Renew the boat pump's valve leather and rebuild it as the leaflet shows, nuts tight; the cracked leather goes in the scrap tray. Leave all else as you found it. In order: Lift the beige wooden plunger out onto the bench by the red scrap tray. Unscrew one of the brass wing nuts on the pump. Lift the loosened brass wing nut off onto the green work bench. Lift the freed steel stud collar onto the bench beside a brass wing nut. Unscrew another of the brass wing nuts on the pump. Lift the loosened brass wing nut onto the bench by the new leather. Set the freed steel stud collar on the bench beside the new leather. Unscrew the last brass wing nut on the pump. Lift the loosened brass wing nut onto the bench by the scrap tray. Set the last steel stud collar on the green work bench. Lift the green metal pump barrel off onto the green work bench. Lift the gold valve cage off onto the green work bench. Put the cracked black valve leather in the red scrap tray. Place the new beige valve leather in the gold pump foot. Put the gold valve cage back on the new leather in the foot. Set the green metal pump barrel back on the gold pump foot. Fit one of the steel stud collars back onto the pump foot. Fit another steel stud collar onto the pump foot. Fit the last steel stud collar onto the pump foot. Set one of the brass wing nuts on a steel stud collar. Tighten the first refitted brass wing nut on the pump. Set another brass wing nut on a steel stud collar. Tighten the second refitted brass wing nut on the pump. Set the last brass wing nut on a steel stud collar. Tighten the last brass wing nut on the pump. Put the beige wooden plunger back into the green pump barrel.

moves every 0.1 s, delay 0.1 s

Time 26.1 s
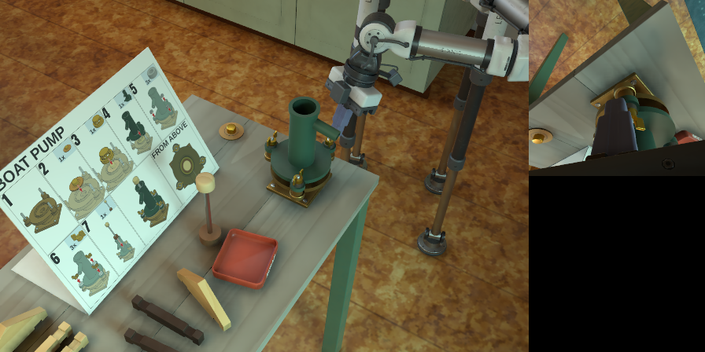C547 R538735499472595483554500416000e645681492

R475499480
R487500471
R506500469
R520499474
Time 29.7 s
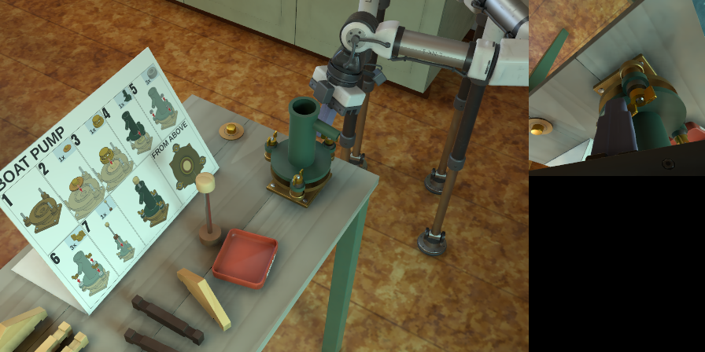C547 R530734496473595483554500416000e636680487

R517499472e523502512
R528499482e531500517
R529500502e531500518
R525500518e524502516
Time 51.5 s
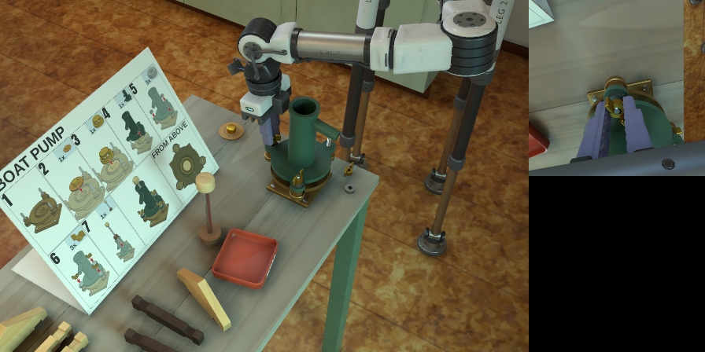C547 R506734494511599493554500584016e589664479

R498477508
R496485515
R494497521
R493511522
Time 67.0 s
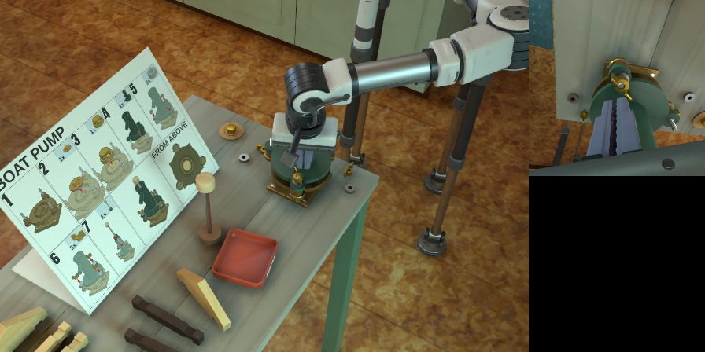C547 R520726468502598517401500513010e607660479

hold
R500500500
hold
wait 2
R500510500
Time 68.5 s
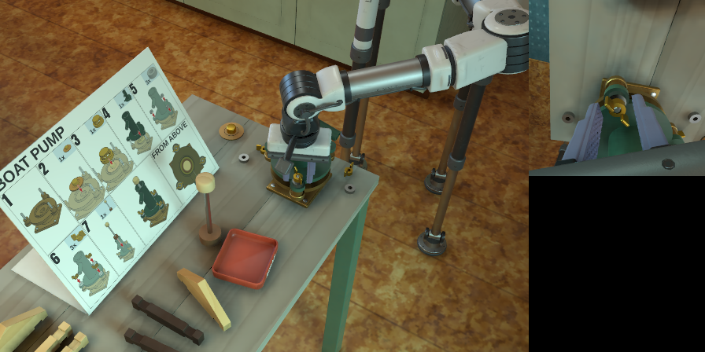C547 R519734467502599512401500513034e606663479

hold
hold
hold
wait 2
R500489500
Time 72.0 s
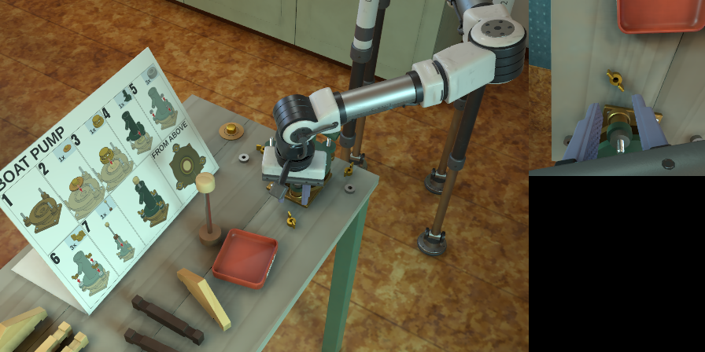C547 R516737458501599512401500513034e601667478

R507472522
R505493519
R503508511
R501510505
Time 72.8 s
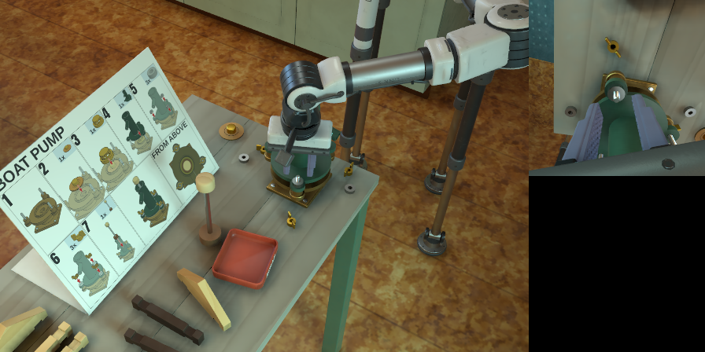C547 R519729467501599512401500513034e607661479

R500520500
R500515500
R500508500
R500503500
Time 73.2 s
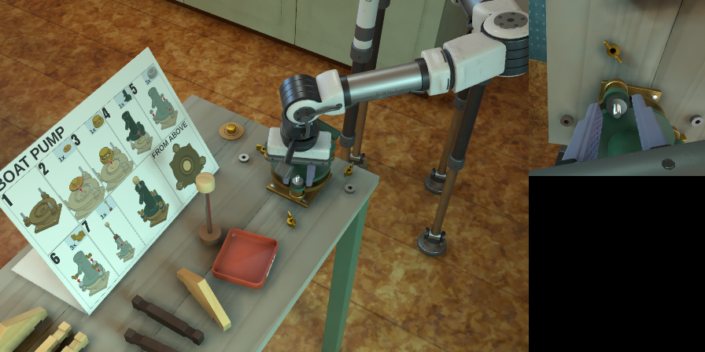C547 R519737467501599512401500513034e606664479

hold
R500500500500500500466
hold
hold
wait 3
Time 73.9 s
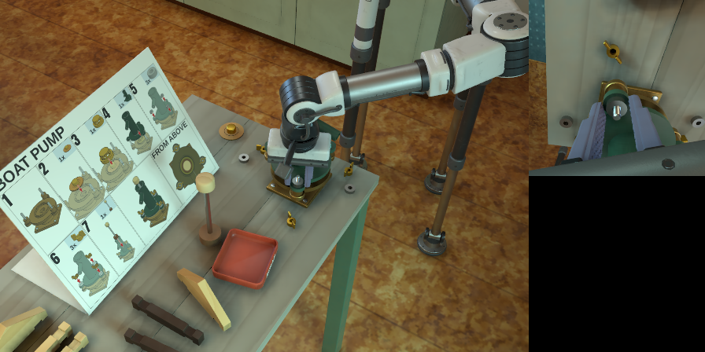C547 R519737467501599512401500513020e606664479

hold
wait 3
R500490500
R500479500
R502470498
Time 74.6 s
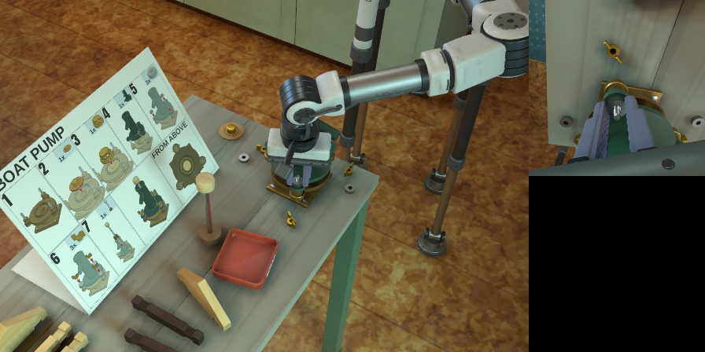C547 R519736467501599512401500513019e606664479

R504471495
R510487486
R516509479
R519535475
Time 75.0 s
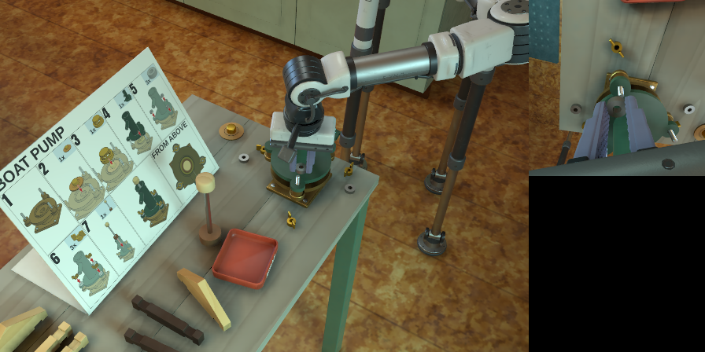C547 R521726464501599512401500513019e608659480

R517552478e508530498
R512560485e504536498
R507556492e498530498
R502540497
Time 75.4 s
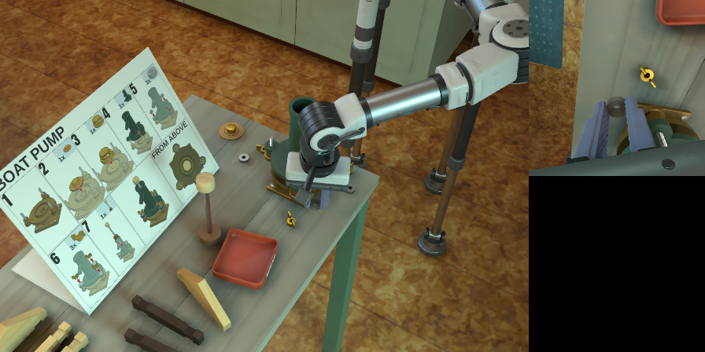C547 R527744455501599513401500513019e611670479

R501523499
R500509500
hold
hold
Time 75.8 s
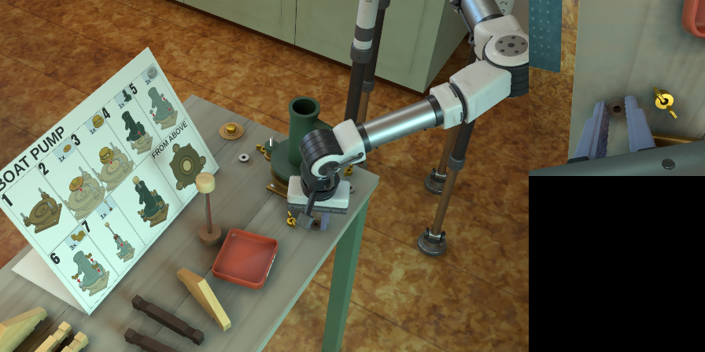C547 R528756455501599512401500513019e610675479

hold
R500501500500500500515
hold
hold
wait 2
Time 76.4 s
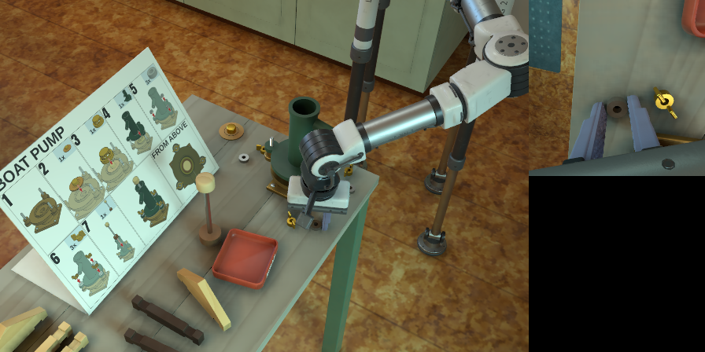C547 R528756455501599512401500513032e610675479

hold
R500497501
R500488500
R500475500
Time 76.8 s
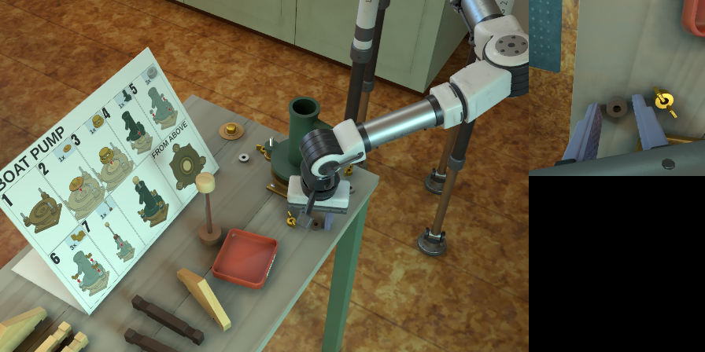C547 R528755455501599512401500513034e610675479

R499457501
R499444503
R499437506
R498436510499500500500
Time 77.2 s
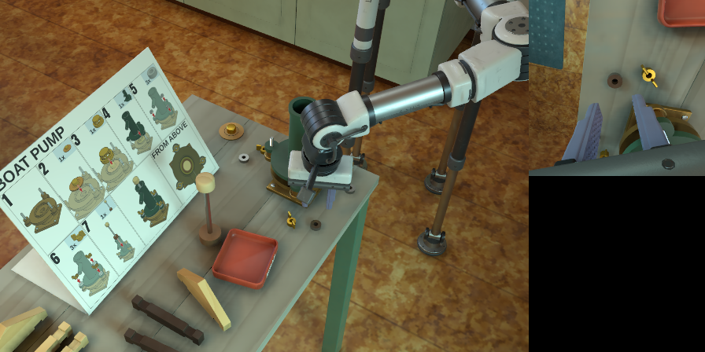C547 R528737456501599512401500513034e612667479

R496436515498500500500
R494438520498500500540e502468507
R493443528497500500540e501469508
R491450535496500500540e500472508
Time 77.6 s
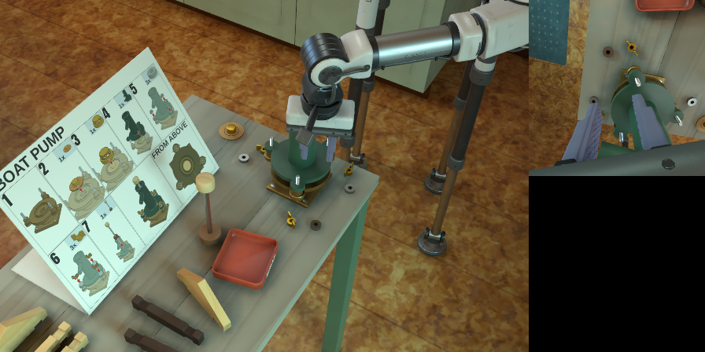C547 R526710463501600508401500513034e613652482

R491462537496500500540e499475508
R491475534497500500500
R493487527498500500500
R495496522498500501500e498501499
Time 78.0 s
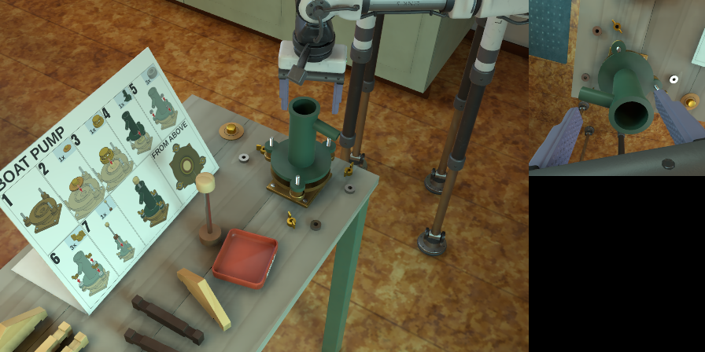C547 R523696477501600503401500513080e613642485

R496505518498500501500e498515494
R497512514
R498510508
hold
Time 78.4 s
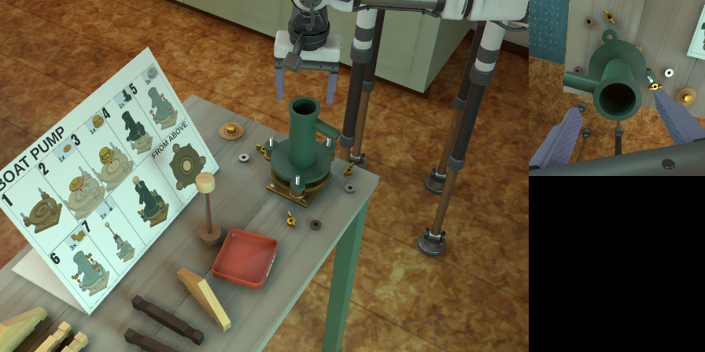C547 R521698484500600500401500513080e612644484

hold
hold
R500510500
R500520501
R500522501
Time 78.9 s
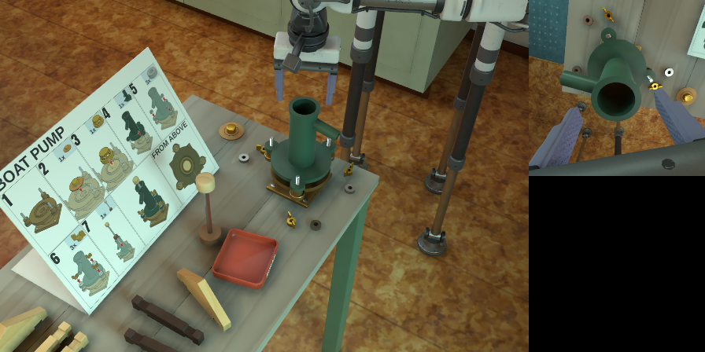C547 R521700484500600500401500513080e612645484

R500516500
R500508500
R500503500
hold
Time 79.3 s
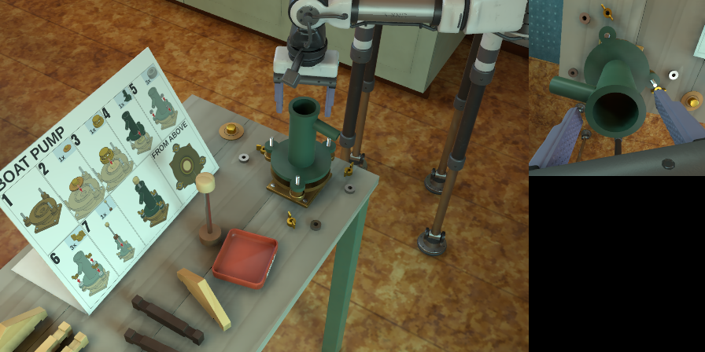C547 R521707484500600501401500513080e612648483

R500500500499500500460
R500500500500500500460
R500500500500500500460
R500500500500500500460
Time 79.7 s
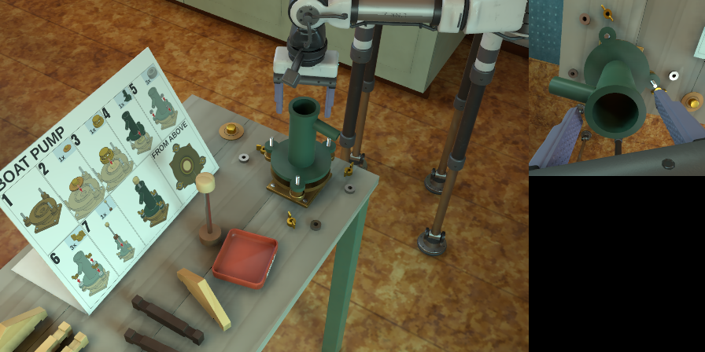C547 R521707485500600500401500513074e612648483

R500500500500500500460
R500500500500500500490
R500500500500500500490
R500500500500500500490
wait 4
R500490500
R500479500
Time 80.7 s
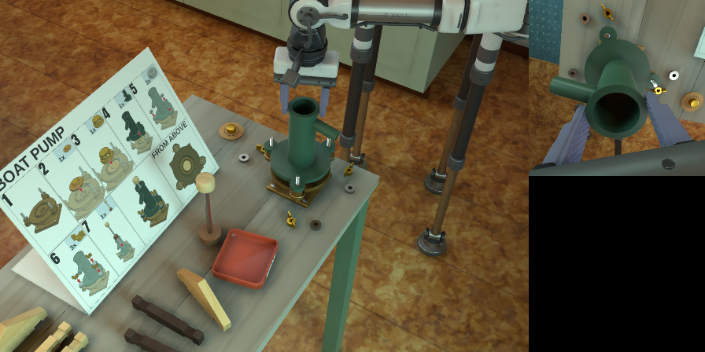C547 R521707484500600500401500513060e612648483

R499469500
R498465501
R492471502499496500500
R485481502499492500500
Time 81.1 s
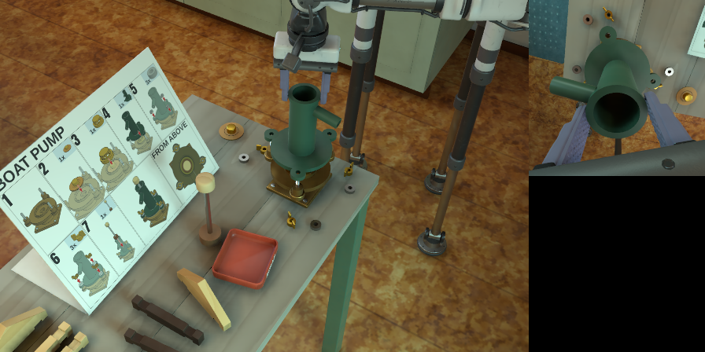C547 R521697485500600501401500513060e612643484

R474492503500487500500
R465497502500481501500
R456500497499475501500e458499499
R453500489499471500500e452513496
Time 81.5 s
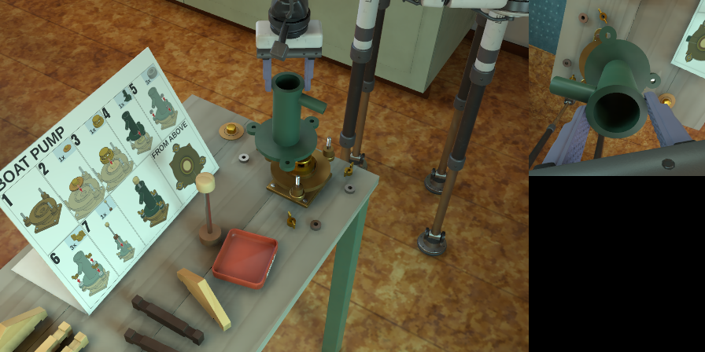C547 R511693486500600501400500494060e602639485

R455500479500470500500e453515498
R461502471500472501500
R472510471499477501500
R482521476499484500500
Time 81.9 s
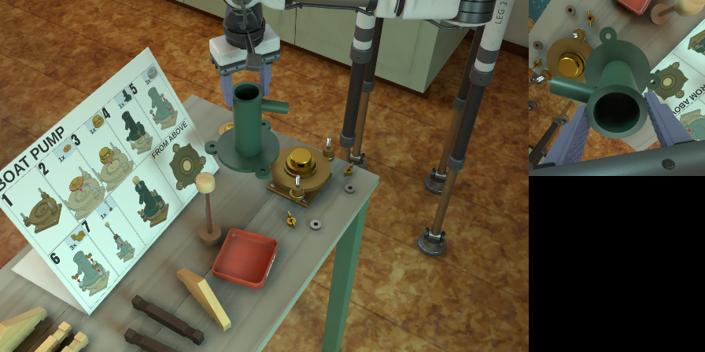C547 R493694478500600501411501455060e583644484

R491536484499490500500
R495545490500495500500
R499549496500498500500
R500545498
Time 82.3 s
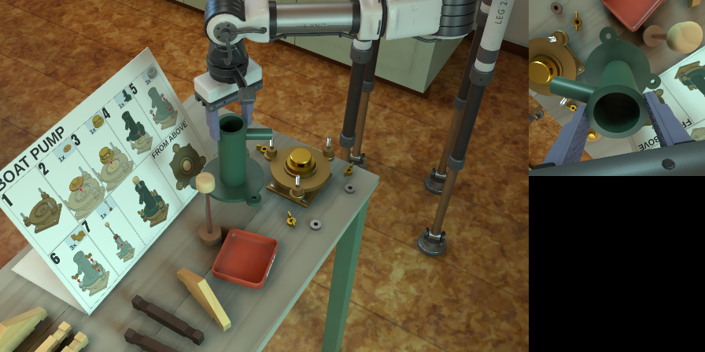C547 R487708470500600500420500440060e578651483

R501533499
R501519500
R500507501
hold
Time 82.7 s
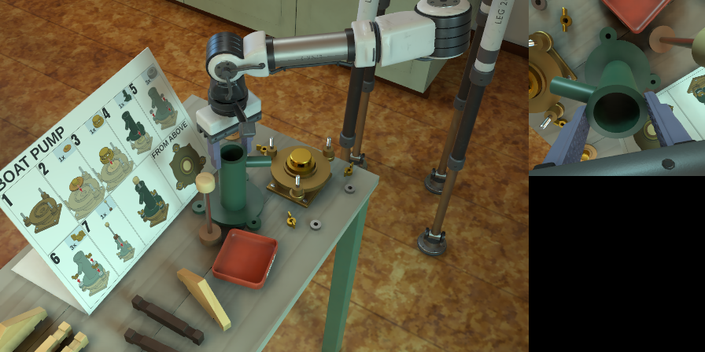C547 R487723470500600500421500439060e577658481

hold
R500498500
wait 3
R500500500500500500520
hold
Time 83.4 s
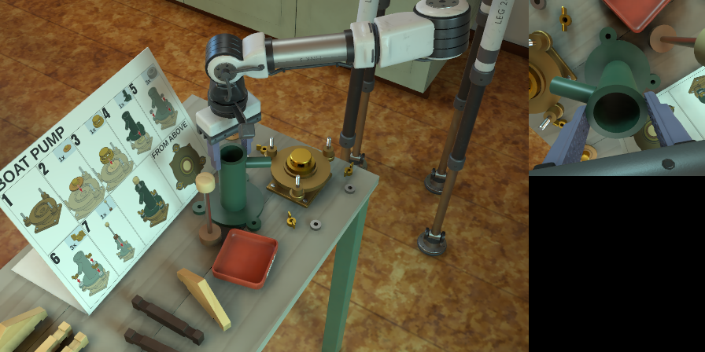C547 R487724470500600500420500439060e577658482

hold
hold
hold
hold
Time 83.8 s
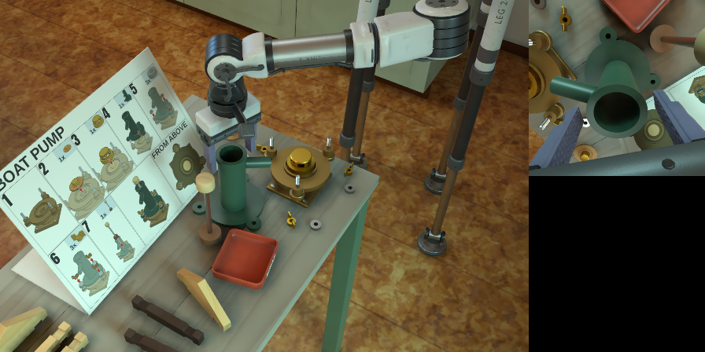C547 R487724470500600500420500439080e577658482

hold
R501493500
R501484501
R504474502500502500500
R510469505500506500480
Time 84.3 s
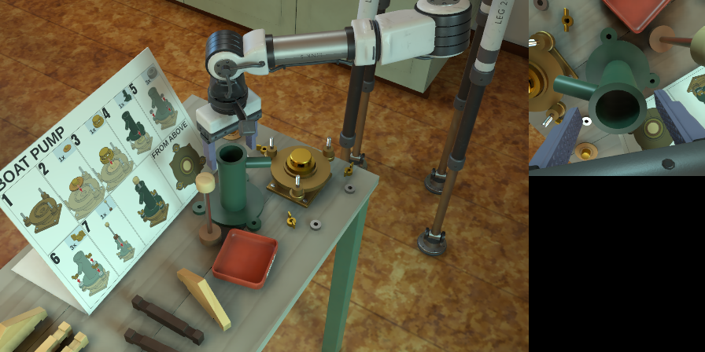C547 R487721470500600500420500439080e577656482

R524477510500516500500
R539491517500526500500
R549507521501532500500
R552518522501534499500
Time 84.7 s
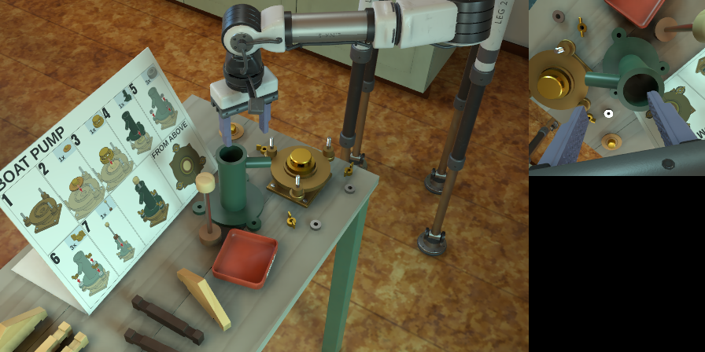C547 R496712474500600499409500458059e587651481

R549529521501533499500
R544535520501530499500
R532535515501521500500
R518530508501511500500
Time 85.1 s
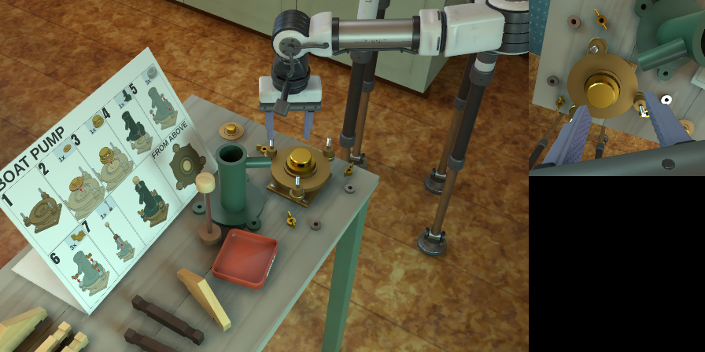C547 R516722482500600500400500502060e607655480

R507519503500505500500
hold
hold
hold
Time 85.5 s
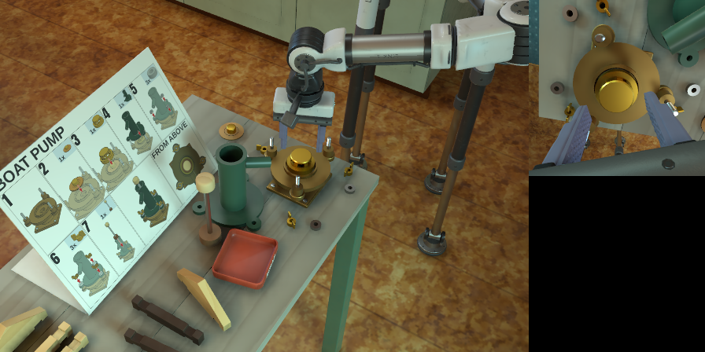C547 R521731485500600500401500514060e612659480

R500510499
R500520499e499513498
R500522499e498514498
R500517500e499510499
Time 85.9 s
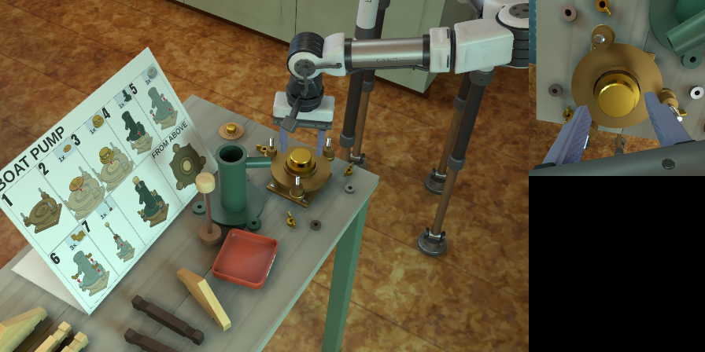C547 R521734484500600500401500513060e611662480

R501509500e499507499
R500503500e500502500
Re499499500
R500501500500500500460
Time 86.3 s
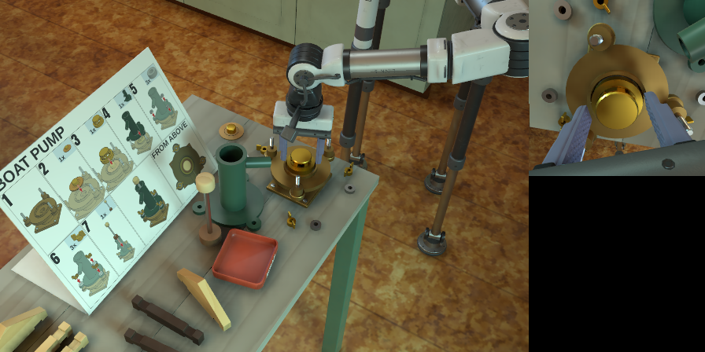C547 R521739484500600500401500513060e611664479

R500499500500500500460
R500500500500500500460
R500500500
R500500500
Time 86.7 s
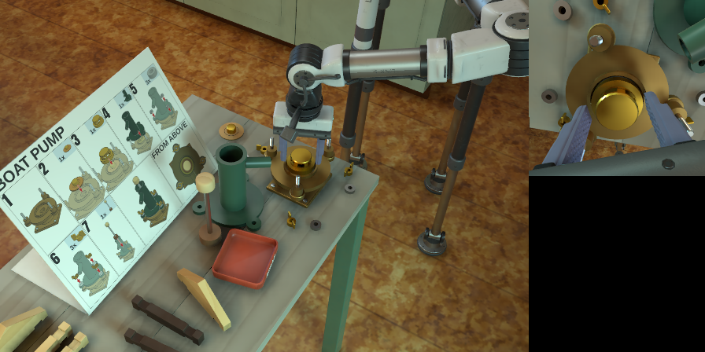C547 R521739484500600500401500513060e611665479

R500500500500500500460
R500500500500500500490
R500500500500500500490
R500500500500500500490
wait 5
R500490500
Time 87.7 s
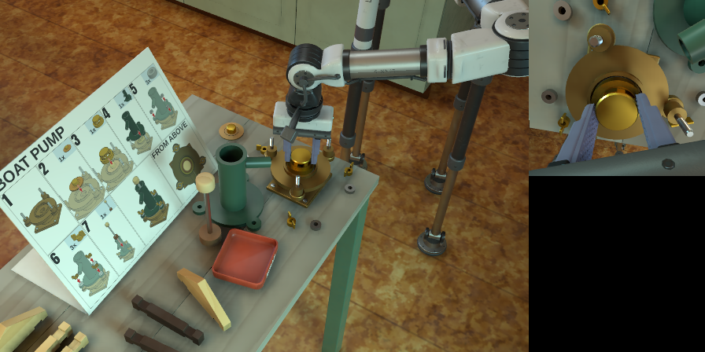C547 R521739484500600500401500513042e611665479

R501480500
R505475499
R512478497
R525487491
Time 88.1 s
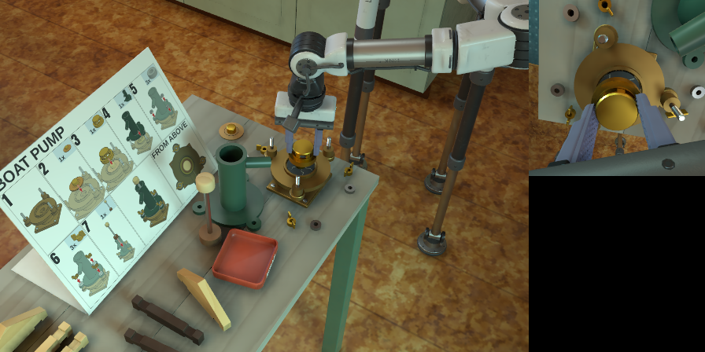C547 R522732484500600500401500513042e612661480

R536496482
R533502470
R522503462
R509503467
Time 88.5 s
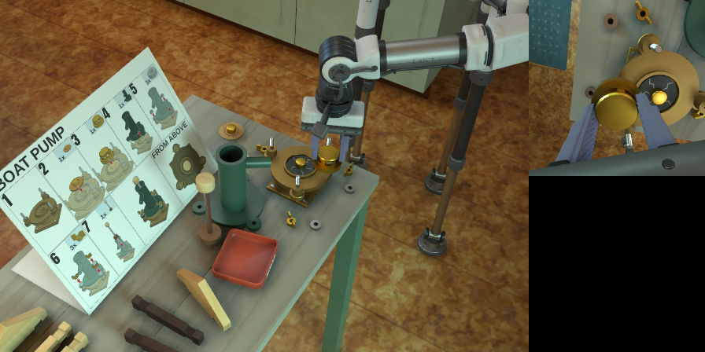C547 R535730475499600500401500513042e624659483

R501505477
R498519485
R497534488
R498545491
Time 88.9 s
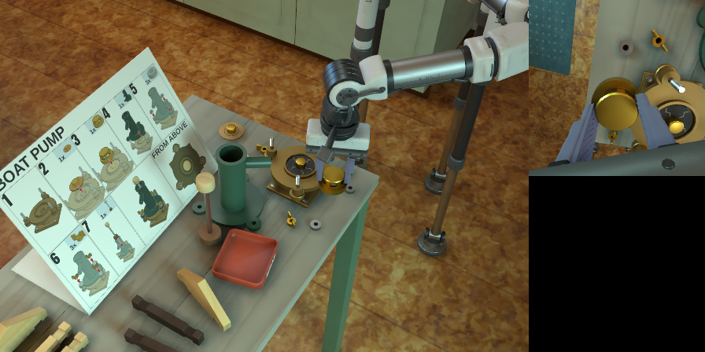C547 R536736465500600500401500513042e625662483

R499546496500500500500
R500535499
R500520500
R501508500
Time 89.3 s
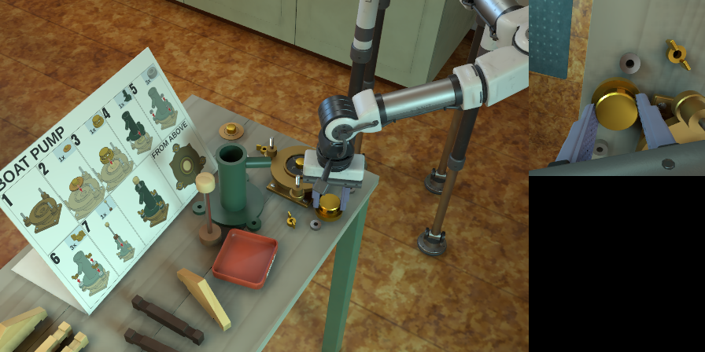C547 R535752463500600500401500513042e622671481

hold
hold
R500500500
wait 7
R500500500500500500518
hold
hold
hold
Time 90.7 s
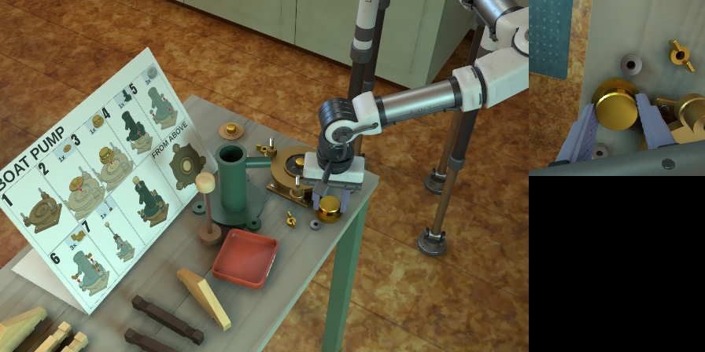C547 R535753463500600500401500513042e622672481

hold
hold
R500498500
R500490500
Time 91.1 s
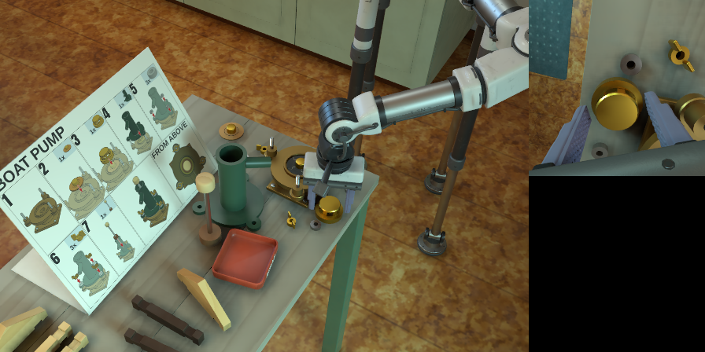C547 R535753463500600500401500513060e622672481

R500480501
R501470504
R502467510500500500478
R501474523
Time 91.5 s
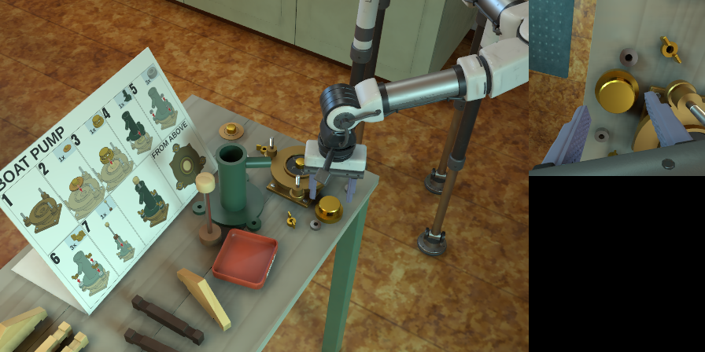C547 R535743465500600500401500513060e623668482

R496484534
R482488540
R468488538
R465490527
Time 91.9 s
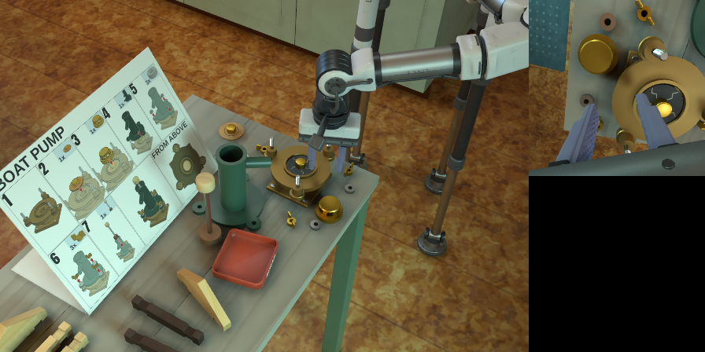C547 R531736478500600499401500513038e623662482

R471493515
R483496505
R494499501
hold
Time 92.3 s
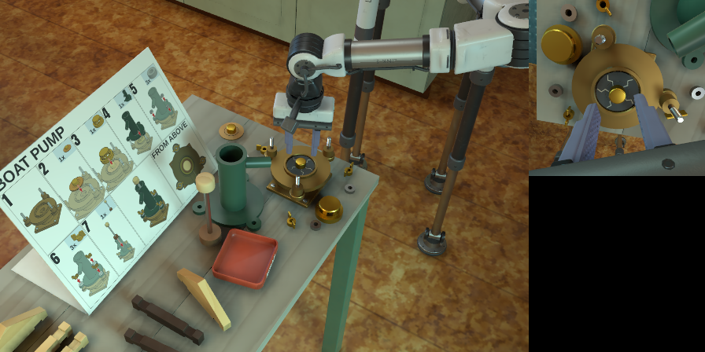C547 R521733484500600500401500513038e611661480

hold
R500511500
R500521500
R500524500
R500518500
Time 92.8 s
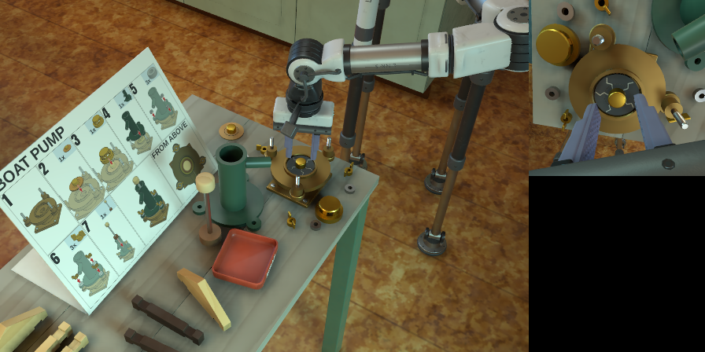C547 R521738484500600500401500513038e611663480

R500510501
R500503500
hold
R500500500500500500462
hold
